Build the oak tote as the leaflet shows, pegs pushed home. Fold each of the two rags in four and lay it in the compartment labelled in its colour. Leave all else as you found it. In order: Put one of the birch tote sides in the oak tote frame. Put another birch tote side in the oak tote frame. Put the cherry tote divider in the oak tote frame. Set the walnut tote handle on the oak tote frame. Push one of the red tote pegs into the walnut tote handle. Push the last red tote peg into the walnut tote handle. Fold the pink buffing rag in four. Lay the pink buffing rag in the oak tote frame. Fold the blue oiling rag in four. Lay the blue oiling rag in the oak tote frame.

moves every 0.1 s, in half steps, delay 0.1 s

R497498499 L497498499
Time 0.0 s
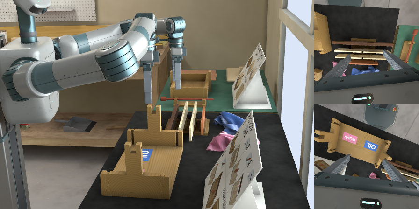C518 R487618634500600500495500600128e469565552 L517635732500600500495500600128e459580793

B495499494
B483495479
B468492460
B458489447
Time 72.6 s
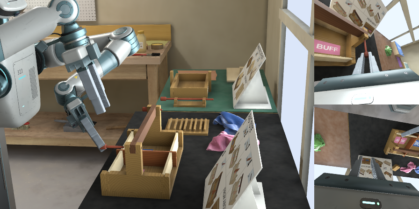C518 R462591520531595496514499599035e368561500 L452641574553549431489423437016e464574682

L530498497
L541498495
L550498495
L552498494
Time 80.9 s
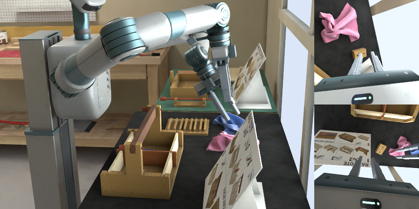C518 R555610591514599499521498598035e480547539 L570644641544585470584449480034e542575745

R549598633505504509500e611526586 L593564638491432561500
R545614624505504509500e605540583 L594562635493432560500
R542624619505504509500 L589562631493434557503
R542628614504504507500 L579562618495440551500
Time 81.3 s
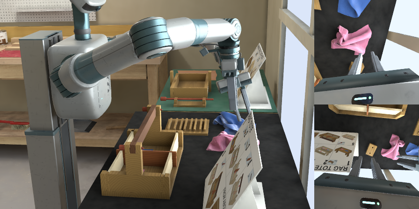C518 R563627612508600500524498597035e497551553 L586654663522595479597481518035e542584758

R541630612504504507500 L567560597494448542500
R540630611504504507500 L547558570496464530500e500544507
R537628605504502507500 L528552544497476518500e502532499
R532622592503502505500 L513540523e504526495
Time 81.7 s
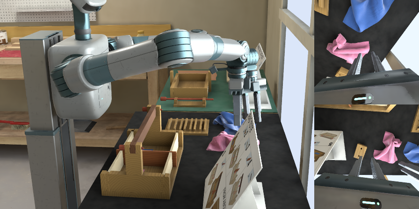C518 R570646629504600502526497596035e508560564 L595663676508598480592501540037e541590760

R527610575502502503500 L503528510499494503500e503518494
R517590550 L501514502e504512491
R510568529 L499506498e504506491
R504546511502500499500 Le503504494
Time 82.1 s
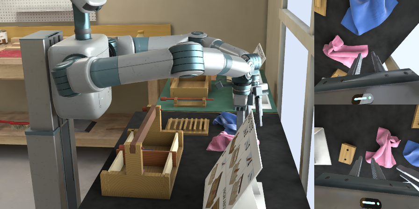C518 R574665641501600503527497596035e519573578 L596668678506598479590504544037e541593761

R501528502
hold
R497504499
hold
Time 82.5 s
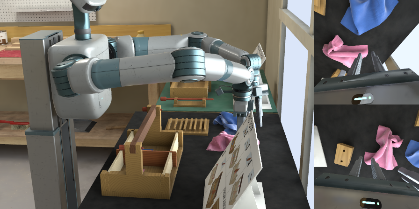C518 R575669641501600503527497596035e520576578 L596669678506598479590503544037e541593761

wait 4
R498498497 L496498498
R497498495
hold
hold
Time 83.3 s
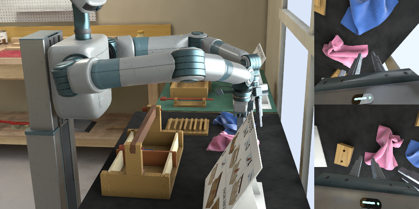C518 R574669641501600503527497596035e519576578 L596669678506598479590503544037e541593760

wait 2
R497506499 L497506499
R497518499 L497518499
R496540500 L497538502500502500500
R496556500 L495554503
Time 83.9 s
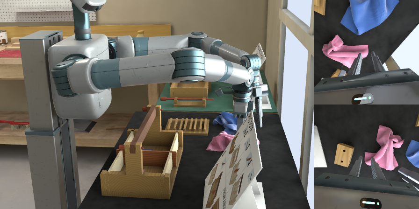C518 R574671641501600503527497596035e520577578 L596670678506598479590503544037e541594760

R496564500e509536511 L495562503
R497560499e509538511 L497560502500502500500
R497546499e509532511 L497548502
R496534498e507528508 L497534502
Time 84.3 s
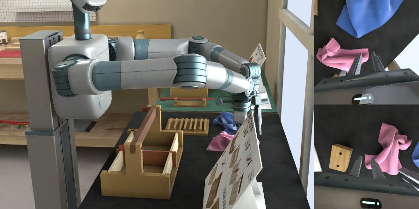C518 R574681641501600503527497596035e521583579 L595680678506598479590504542037e541600760

R497520499 L496520500
R496514500 L497512499
hold
hold
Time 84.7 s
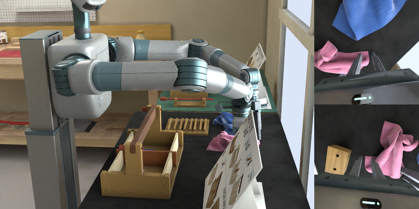C518 R574684641501600503527497596035e521584579 L595684678506598479591503542037e541601760

hold
L497504499
R498506501500500500491 L497506499500500500489
R499506505 L494506497
R500506507500500500489 L491506496500500500478
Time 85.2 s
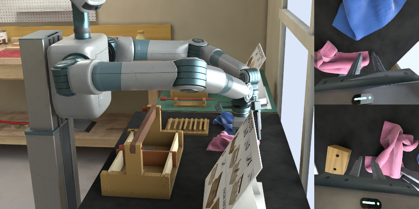C518 R574684641501600503527497596026e521584580 L595684678506598479591503542027e541601760

R501506511 L488506495
R501506511500500500492 L486506496500500500492
R501506513500500500493 L483506494500500500493
R501506513500500500495 L485506495500500500495
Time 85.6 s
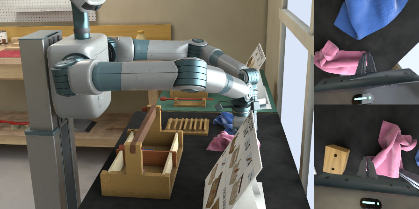C518 R574684642501600503527496596005e522584581 L594683678506598479591503542005e541601760

R501506513 L485506495
R500506512 L488506495
L491506496
hold
